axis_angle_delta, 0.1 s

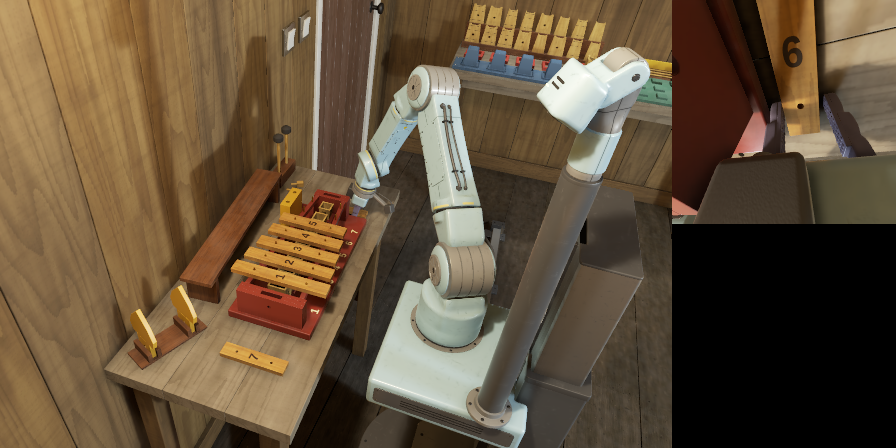R 402 -356 14, 20 1 -98, 3 -100 0, 40. Base. Camera 59 870 979, 24 -75 -62, -94 -35 5

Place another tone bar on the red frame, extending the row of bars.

position: 0.0 0.0 0.0; rotation: -0.75 -0.66 0.00 0.5; gripper: 2.5
base: 0.0 0.0 0.0
